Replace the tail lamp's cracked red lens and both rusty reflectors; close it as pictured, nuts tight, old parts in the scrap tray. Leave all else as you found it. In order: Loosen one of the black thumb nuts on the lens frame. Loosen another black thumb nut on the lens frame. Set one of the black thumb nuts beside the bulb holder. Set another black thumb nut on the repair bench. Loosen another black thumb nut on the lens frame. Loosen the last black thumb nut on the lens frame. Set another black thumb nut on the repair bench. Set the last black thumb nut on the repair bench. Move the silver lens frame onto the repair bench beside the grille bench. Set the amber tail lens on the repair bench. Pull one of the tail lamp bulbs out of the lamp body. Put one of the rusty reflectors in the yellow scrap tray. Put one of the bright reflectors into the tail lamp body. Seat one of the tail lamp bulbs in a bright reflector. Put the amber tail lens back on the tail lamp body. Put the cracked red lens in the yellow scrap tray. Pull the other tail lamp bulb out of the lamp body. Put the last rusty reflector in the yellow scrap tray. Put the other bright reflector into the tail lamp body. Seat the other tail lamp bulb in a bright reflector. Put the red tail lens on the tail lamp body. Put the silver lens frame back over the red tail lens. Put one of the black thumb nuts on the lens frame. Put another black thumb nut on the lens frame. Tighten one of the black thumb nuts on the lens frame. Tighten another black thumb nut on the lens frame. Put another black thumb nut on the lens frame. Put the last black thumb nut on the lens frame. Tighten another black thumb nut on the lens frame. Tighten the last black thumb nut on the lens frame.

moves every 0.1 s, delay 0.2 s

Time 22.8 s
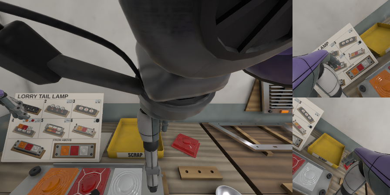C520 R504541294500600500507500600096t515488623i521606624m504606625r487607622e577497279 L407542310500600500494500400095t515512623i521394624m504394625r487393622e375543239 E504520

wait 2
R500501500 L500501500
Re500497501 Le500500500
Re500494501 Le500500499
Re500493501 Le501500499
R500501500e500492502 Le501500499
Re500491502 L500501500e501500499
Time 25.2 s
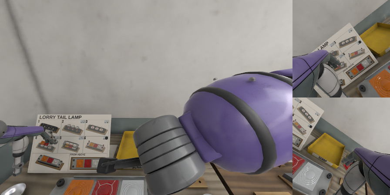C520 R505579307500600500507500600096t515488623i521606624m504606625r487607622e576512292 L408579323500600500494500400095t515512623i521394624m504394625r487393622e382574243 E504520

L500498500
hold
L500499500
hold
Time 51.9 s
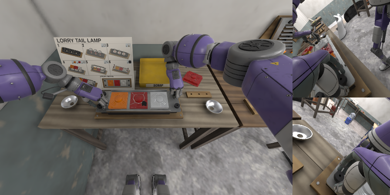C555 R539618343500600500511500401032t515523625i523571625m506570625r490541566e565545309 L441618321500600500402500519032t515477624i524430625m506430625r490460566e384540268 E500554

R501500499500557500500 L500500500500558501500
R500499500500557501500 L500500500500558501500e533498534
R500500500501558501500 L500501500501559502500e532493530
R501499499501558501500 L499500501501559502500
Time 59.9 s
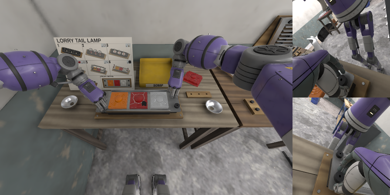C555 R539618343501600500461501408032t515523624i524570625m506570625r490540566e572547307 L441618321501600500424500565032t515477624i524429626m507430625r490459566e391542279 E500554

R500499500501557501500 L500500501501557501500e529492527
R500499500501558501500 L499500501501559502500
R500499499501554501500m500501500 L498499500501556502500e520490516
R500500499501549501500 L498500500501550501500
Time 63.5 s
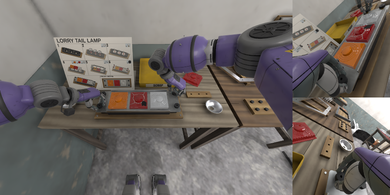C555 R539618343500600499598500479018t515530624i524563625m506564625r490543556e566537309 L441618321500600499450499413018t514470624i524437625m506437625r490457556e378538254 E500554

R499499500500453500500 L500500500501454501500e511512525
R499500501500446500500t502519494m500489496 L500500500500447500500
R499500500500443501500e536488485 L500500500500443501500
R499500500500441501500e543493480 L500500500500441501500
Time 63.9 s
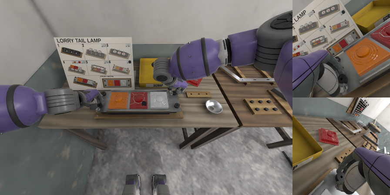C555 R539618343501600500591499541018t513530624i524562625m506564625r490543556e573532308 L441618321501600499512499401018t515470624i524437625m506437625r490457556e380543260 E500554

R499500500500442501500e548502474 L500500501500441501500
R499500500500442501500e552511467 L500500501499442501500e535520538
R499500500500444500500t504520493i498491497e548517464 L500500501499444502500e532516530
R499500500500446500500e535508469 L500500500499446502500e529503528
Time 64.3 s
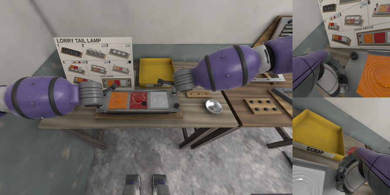C555 R539618343500600500527500596018t513529624i524561625m506564625r490543556e590529300 L441618321501600501584499445018t514470624i524437625m506437624r490457556e392551278 E500554

R499499501501466501500 L500500500499466501500t505479493
R499499501501487501500 Le506495507
L499500500500498500500
hold
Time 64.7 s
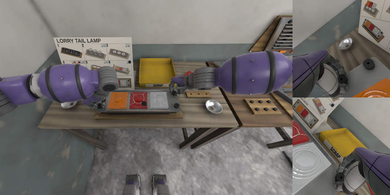C555 R539618343500600500465500594018t515528624i524561624m506562624r490543556e605532288 L441618321500600500600500505018t515471624i524437625m506437624r490457556e402554288 E500554

hold
R498500500500502500500t502518495i499493498m500493497 L499500500499501500500t503483495i498510497m500506498
R498500500500503500500t501507498i499497499m500497499e501506499 L499500500500503500500t501493498i499504499m500502499e499494502
R498500501499505500500t500499500i500501500m500501500e501509499 L499500500500504500500t500501500i500499500m500499500e499491502
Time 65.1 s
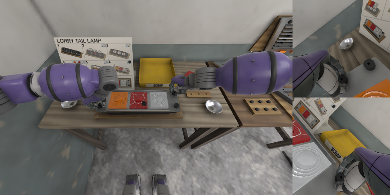C555 R539618343500600501464499593018t515528624i524561625m506562624r490543556e605532288 L441618321500600500600500505018t515471624i524437625m506438624r490457556e403554289 E500554

R499500500499507500500t500499500m500501500 L500500500500506500500t500501500i500499500e498492501
R499500500500513500500t500499500i500502500m500502500 L500500501500512500500t500501500i500498500m500498500
R499500500500520500500t501499500i500503500m500502500 L499500500500520500500t500502500i500498500m500497500
R499500500500535500500t501497500i500505500m500505500r500500501 L500500500500535500500t500504500i500495500m500494500r500500501
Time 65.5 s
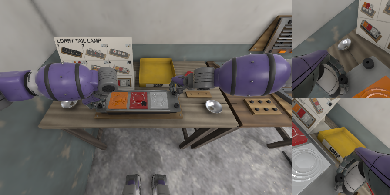C555 R539618343500600500472500596023t514525624i524563625m506564625r490543556e606534287 L441618321500600500600500497022t515473624i524436625m506436625r490457556e403551290 E500554

R499501500500550500500t501497500i500505500m500505500r500499505e472511524 L500500500500549500500t500504500i500495500r500501505e476484480
R500501500500556500500t501498500i500504500 L500500500500555499500t500502500r500503506
R500500501500557499500i500503501m500502501r500499505 L499500500500555499500r500503507
R500501499499558499500r500499505e458515525 L500500499500556499500r500501505
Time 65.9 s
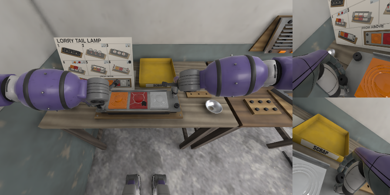C555 R539618343499600500529500596030t515523624i524568625m506569625r490542559e599539293 L441618322500600500582500443031t515477624i524431625m506431625r490458559e396547285 E500554

R500500499500556499500r500499505 L500499500500556499500r500500504
R500500499499556499500t500501500e460504519 L500500500501556499500
R499500499499554499500e460487518 L500500500501553499500
R499499500500547499500e465480515 L500499500500545499500
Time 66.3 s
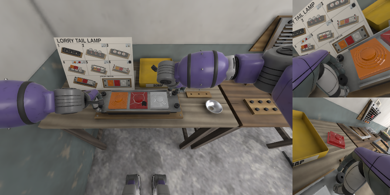C555 R539618343499600500591501541033t515522624i524570626m506570626r490541565e583545303 L441618321499600499512499401032t515477624i524430625m506430625r490460565e383541267 E500554

R500499501500538499500e475486509 L499499501500536499500
R501500500499533500500 L500500500500532499500
R501499500499530500500e487500503 L500499501500531499500
R500500500500527500500 L500499501500528499500
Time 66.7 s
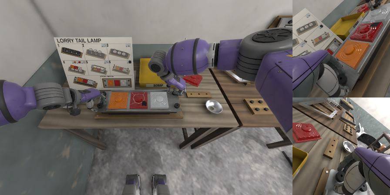C555 R539618343500600500597500476032t515523624i524570626m506570626r490541566e569540309 L441618321499600499450499413032t515477624i524430625m506430625r490460566e379536257 E500554

R499500501500526500500 L499499502501526499500
R500501500499526500500 L499500501500525500500e502504506
R501499500500527500500e496504501 L500500500500527500500
R500500500500532500500 L501501499500533500500e504516509
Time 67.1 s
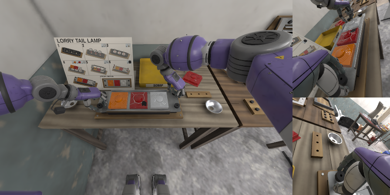C555 R539618343500600500579500439032t515523624i524570626m506570626r490541566e565541309 L441618322500600500420500440032t515477624i524430625m506430625r490460566e379533259 E500554

R500500500500539500500 L501499500500540499500
R500501500500546500500 L500501499499547499500
R501500501500552500500 L501499501501552500500
R501501500500554500500 L501500501501554500500
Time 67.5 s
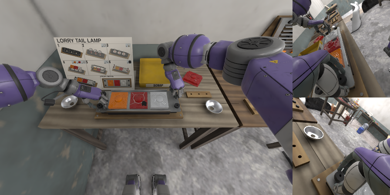C554 R539618343500600500545500411032t515523624i524570626m506570626r490541566e564544309 L441618321499600500402499480032t515477624i524430625m506430625r490460566e381538264 E500554

R501500499500556500500 L501500500500556500500
R501500500500556501500 L500500500500557501500e532503540
R501500500500556501500 L500500500500556502500
R501500499501557501500 L500500500500556502500e531497531
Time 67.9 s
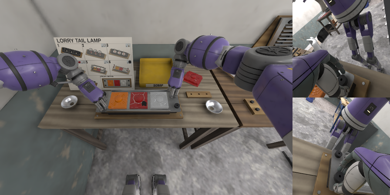C555 R539618343501600500456500410032t515523624i524570626m506570626r490541566e573548306 L441618321501600500424501565032t515477624i524430625m506430625r490460566e391542279 E500554

R500500499501557501500 L499501500500556501500e529492527
R500499499500546501500 L498500501501557501500
R500499499500522501500 L498500501501556502500e520492516
R499499500501506501500 L498500501501546502500
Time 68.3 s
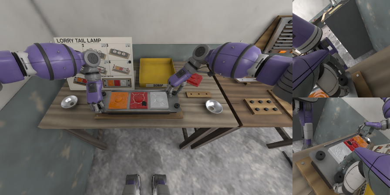C555 R539618343501600500407501464032t515523624i524570626m506570626r490541566e595547295 L441618321502600500488501599032t515477624i524430625m506430625r490460566e403541293 E500554

R499500500 L499499501501524501500
L499500501501506501500
hold
hold
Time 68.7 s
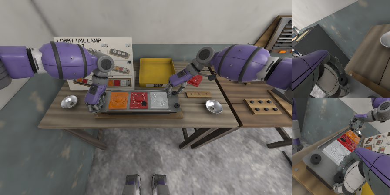C555 R539617343500600500401500484032t515523624i524570626m506570626r490541566e599547292 L441617321501600500548500587032t515477624i524430625m506430625r490460566e409539297 E500554

R500500500500499500500t500504500i500494500m500494500 L500500500500499500500t500496500i500505500m500504500
R500500500500497500500 L500500500500498500500
R500500500500495500500t500504500i500494500m500494500 L500500500500496500500t500496500i500505500
R499500500500493500500t500502499i500499499m500499499 L500500500500493500500t500497500i500505500m500504500
R499500500500488500500t500509498i499497499m500497498r500500498 L500500500500488500500t500497500m500504501
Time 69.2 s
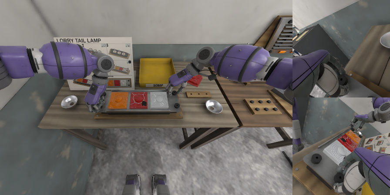C555 R539617343500600500402500482026t515525624i524566626m506566626r490541566e599547292 L441618321500600500547500588026t515474624i524433625m506433625r490460566e409539297 E500554

R500500500500480500500t501516496i499494498m500495497r500500497 L499500500500480500500t500501500i499501500m500501501
R499500500500465499500t501517496i499493498m499494498 L499500500500465500500t500494499i499503499m500501499r500500499e491502493
R499500500500451499500t501518495i499491497m499494498r500500497 L500500500500452500500t502486496i499506498m500504497r500500497
R498500500500444500500t500519494i499490497m500493497r500500497 L499500500500445500500t503482495i499508497m500506497
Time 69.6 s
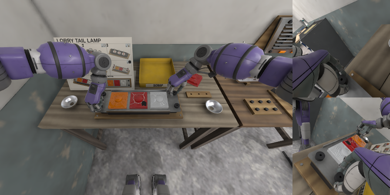C555 R539618343500600500407500463021t516527624i523564625m506563624r490541564e595548295 L441617321500600500530500596021t515473624i524437626m506436626r490460566e408540296 E500554

R498500500500443499500 L499500500500444500500t504482494i498509497m500507497r500500497e473502476
R499500500500443499500t499520493i498487496m500492497r500500497 L499500500500444499500t504480494i498510497r500500497
R499500500500443499500 L499500499500444499500t505480494i498511497m499508497e469498467
R499499500500442499500r500501497 L499499499500444500500r500500497
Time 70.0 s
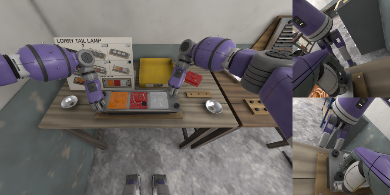C555 R539618343499600500459500409019t517529624i524564625m506562624r490541561e576548305 L441618322499600500454499589019t513471624i524437625m506437624r490460563e399541289 E500554

R499499501500442499500 L499499499500443500500i498511496r500499497
R499500501501443499500e490480505 L499500499500444499500
R499500501501445499500t498519494m500491497r500501498 L499500499500446499500
R499499501500453500500 L500499499501454499500i498512496m500507497r500499498
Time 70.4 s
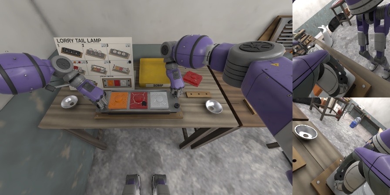C555 R539618343499600499542500409018t517530624i523564625m506562624r490541558e564546309 L441618322499600500403499525018t514470624i524436626m506437624r490460559e386540273 E500554

R499500501500462500500 L500500499501464500500e490492478
R499500501501467500500 L500500499500469500500
R499500501501468500500 L500500499500469500500r500499499
R499500501500469500500m500489496r500501500 L500500499501470500500
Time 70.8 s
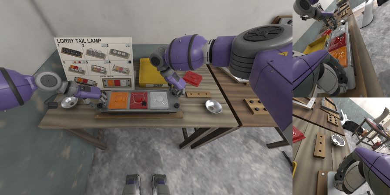C555 R539618343500600499591500458018t516530624i523564625m506563625r490542556e565538310 L441618322499600500409499458018t514470624i524436625m506437624r490458557e380538260 E500554

R499500501500470500500 L501500499501471500500
R498500501500470501500 L500500499500471500500
R498500501500467501500 L500500499500468500500
R498500501501462501500 L501500499500463501500
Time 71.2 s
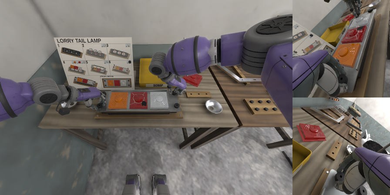C555 R539618343501600499600499497019t515530624i523564625m506563625r490543556e569534309 L441618322500600500433500426018t514470624i524436625m506437624r490457556e378538255 E500554

R498500501501457501500 L501500500501459501500t506481494i498513496
R498500501500452501500t503519494m499489495e530490488 L501500500501453500500
R498500501500446501500e540496482 L501500500500447500500e518516538
R498500501500444501500e546504475 L501500501500445501500
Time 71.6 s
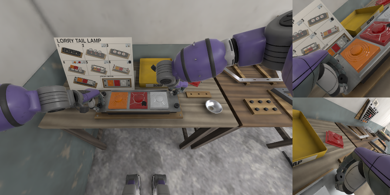C555 R540618343500600500584500554019t513529624i523563625m507563625r490543556e577529307 L441618322500600499486499401018t514470624i524436625m506437624r490457556e379541257 E500554

R498500500500442501500e551511467 L501500501500444502500
R498500500500443501500e547516464 L501500501500445501500t504480493m500505498
R498500500500446501500t504521493i499489496 L500500501500445501500
R499499500501466501500e517498484 L500500501499445501500e532518529
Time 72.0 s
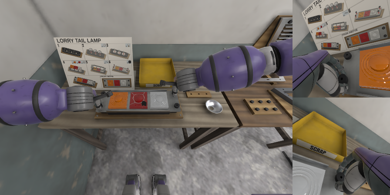C554 R539617343501600499516501599019t514529624i523562625m506562624r490543556e596530296 L440617321501600500563499423018t515471624i524436625m506438624r490457556e388549274 E500554

R498497500501487501500 L500500501499447501500e528503527
R498497500e504504496 L500499501499465502500e518494519
R498497500e503506497 L500497501499487501500
L499497501
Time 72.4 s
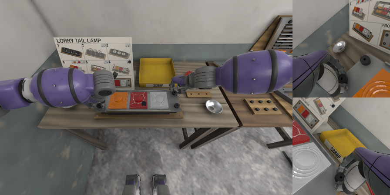C555 R539617343500600500464500593018t514528624i524562625m506562624r490543556e605531288 L441617321501600500600499494018t515471624i524436625m506438624r490457556e401554287 E500554

R499499500 L499497501
L499498500500500501500t503483494m500503499
Rt505522493i498490497m500491497 Lt503480493i497513495m500504499
hold
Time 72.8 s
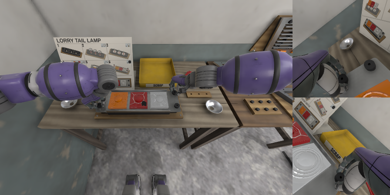C555 R539616343500600500464500593018t514528624i524562625m506562624r490543556e606532287 L441616321501600500600499506018t516470624i524436625m506438624r490457556e403553289 E500554

hold
R502492500500503500500 L496492500500501500500e497489500
R508486500500506500500 L491485499500502500500e491481498
R525489500500513500500 L475488495500504500500e480475488
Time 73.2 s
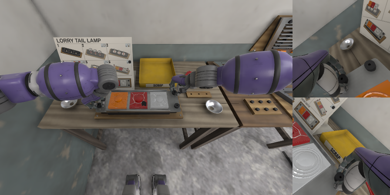C555 R539616343500600500464500593019t516528624i524562625m506561624r490543556e606532287 L441616321500600500600500506018t515471624i523436625m505438624r490457556e403553289 E500554

R540499499499519500500t500521493i498488496 L459497490500507500500t503488497i499511497m501501500e469479473
R538511500500518500500 L452498490500508500500t502486496m501502500e465484463
R527524500500513500500 L450499489500509500500t502484495i498512496m500503499e467488458
R515532500500507499500 L449500489500509500500t502482494i498514496m500505498
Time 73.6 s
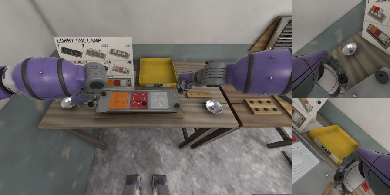C555 R550612343500600500481500598018t518528624i524563625m506561624r490543556e611531281 L430612319500600500600500499018t516470624i524436625m506437624r490457556e394544283 E500554

R505533500500503499500 L450500490500509500500t503481493i498514495m500506497
R501532500500501500500 L449501489500508500500t503481494
R500527500 L451503489500508500500i497514495m500505498
R499518500 L461512492500507500500
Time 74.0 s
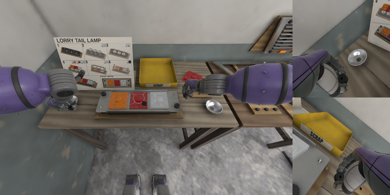C555 R557625343500600500494500600018t517528624i523563625m506561624r490543556e612538280 L409612314500600500599500486018t515470623i524436625m506437625r490457556e381539263 E500554

R500510500t499521493m500492497 L473523494501505501500
R500505501e500507498 L487530498
R500503500e501507497 L496533499500500500500
Re501504498 L500531500
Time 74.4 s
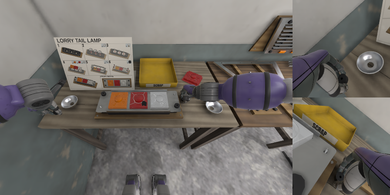C554 R557633343500600500494500600018t517528624i523563625m506561624r490543556e610542282 L393616311500600500597499477018t515470623i524436625m506437624r490457556e377538249 E500554

L500526500
L501516500
L501509500t503484495i498512496m500503499
L500505500t502488497i498511497m500501500
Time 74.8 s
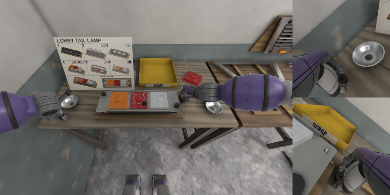C555 R557633343500600500494500600018t516529624i523563625m507561625r490543556e610544281 L390630310500600499597500476018t515470623i524436625m506437624r490457556e378542253 E500554

R500502500 L500503500
L500502500
Lt502487496
hold
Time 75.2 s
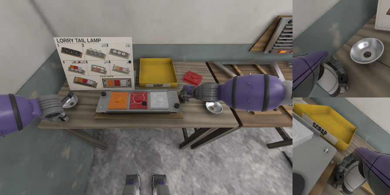C555 R557634343500600500494500600018t516528624i523563625m507561625r490543556e610544281 L390633310500600500597500476019t515471624i523436625m506437625r490457556e378543254 E500554

hold
Rt500511497i499494498m500496498 Lt501493499i499505499m500501500
Rt501500500i500500501m500499500 Lt500501500i500501500m500501500
Rt500499500i500501500m500501500 L500500501i500499500m500499500
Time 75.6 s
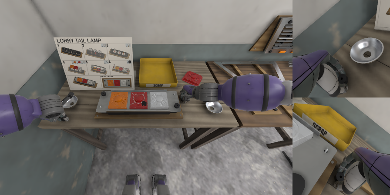C555 R557634343500600500494500600018t516528624i523563625m507561625r490543556e610544281 L390634310500600500597500476019t515471624i523436625m506437625r490457556e378543254 E500554

Rt500499500i500502500m500502500 Lt500501500i500498500m500498500
R500501499t500499500i500502499m500503500 Lt500501500i500498500m500497500
Rt500498500i500503500m500503500 L500500500t500502500i500497500m500496500
Rt499493500i500508500m500509500r500498504 Lt500506500i500493500m500493500r500501504
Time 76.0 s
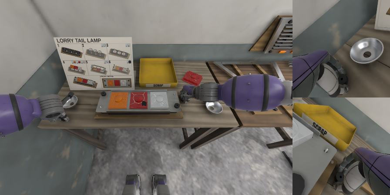C555 R557634343500600500494500600022t516526624i524564626m507563625r490543556e610544281 L390633310500600500597500476022t515473624i523434626m506436625r490457556e378543254 E500554

Rt499492500i500507500r500497506 Lt500505500r500502506
Rt499492500r500498507 Li500496500r500503507
Rt499495500r500499506 Li500499500r500501505
Rr500500504 Lr500500504
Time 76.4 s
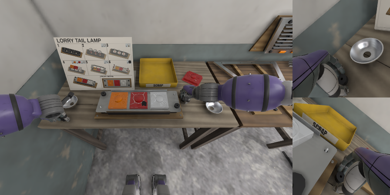C555 R557634343500600500494500600034t516522624i524571625m507571625r490541559e610544281 L390633310500600500597500476033t515478624i523428626m506429625r490458559e378543254 E500554

Rt499500500r500500503
R500499500t501510499i500497499m500497499r500500501 L500499500r500500502
R500498500t501519497i499492499m499493498r500500497 L500498500
R500496500t502524494i499489498m499490497r500500497 L500496500
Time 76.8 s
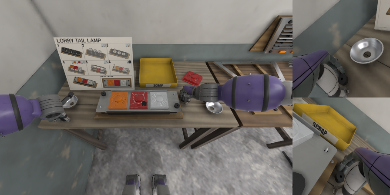C555 R557634343500600500494500600040t515518624i524573625m507573625r490540565e610544281 L390633310500600500597500476035t515479624i523427626m506428625r490460565e378543254 E500554

R500494500t500495501i500503501m500503501r500500501 L500494500
R500487500t499488502 L500486500
R501476501t499486503i500506501m501507503 L500475500
R500463500t500494501i500502500m500502501 L500464500
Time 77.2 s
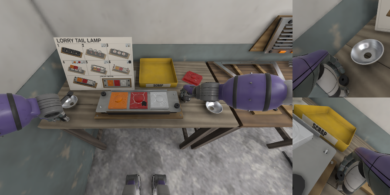C555 R557632343500600500494500600021t516531622i523568625m506567623r490540563e611543281 L390632310500600500597500476035t515479624i523427626m506428625r490460566e378542253 E500554

R500454500t500499500 L501455500500501500500
R498457499500511500500t500502500 L505458503500512500500
R496473496499529500500e492491512 L511475507500530500500
R494487494499541500500t500501500e480498526 L515489510500543500500
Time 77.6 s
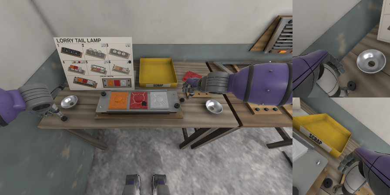C555 R557617343500600501494499600038t515520625i523573625m506573626r490540566e614536277 L391616310500600500597500475035t515479624i523427626m506428625r490460566e376538247 E500554

R493495494500547500500e472504533 L518496511500549500500
R493500494500549499500e467508535 L518499511500550500500
R494501494499549499500e465511533 L518501511500548499500
R494501493500548499500e466512528 L518501511500547499500
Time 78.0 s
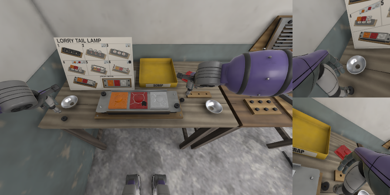C555 R556609341499600500539500592037t515521625i523573625m506573625r490540566e607535286 L396610314500600500575500434035t515479624i523427626m506428625r490460566e375535236 E500554

R494502494500543499500e469507523 L516501510501544499500
R493501495500541500500e469495522 L515500509501542499500
R494501495499539500500e471485520 L514501509500538499500
R495500495499537499500e473482516 L513500509500536499500
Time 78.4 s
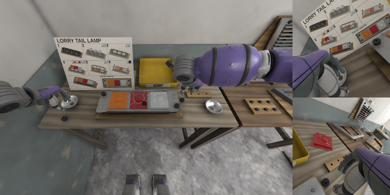C555 R553610338500600500593500538037t515521625i523573625m506573625r490540566e594539297 L404610319499600499505499400035t515479624i523427626m506428625r490460566e375534232 E500554

R496499495500536499500e475483513 L513500509501537499500
R496500496500537500500e481492509 L514500509501538499500
R495501495499538500500e487500506 L515500509500538500500
R495500494499541500500e490500504 L516499510500541500500
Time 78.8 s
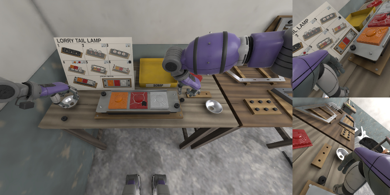C555 R551609336500600500598500482037t515521625i523573625m506573625r490540566e582532304 L410610323500600499451499413035t515479624i523427626m506428625r490460566e375535237 E500554

R495500494500545500500e495503502 L518500511500546499500
R494500495500547500500e502508499 L518500511501548499500
R494501493500548500500e508510497 L519501511500550500500
R495500493500548501500e515508493 L519500511500549500500e525506554
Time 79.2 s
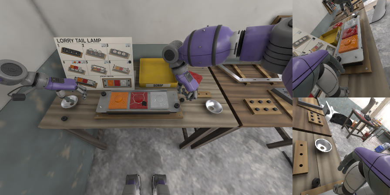C555 R549609333500600500569500428037t515521625i523573625m506573625r490540566e578532306 L417609327500600500409500458035t515479624i523427626m506428625r490460566e377538252 E500554

R495500493500548501500e520506490 L519500511500548500500
R495501493500549500500 L519500512500549501500
R494501493500549500500 L518501511500550501500
R495500493500549501500 L518501511500550501500
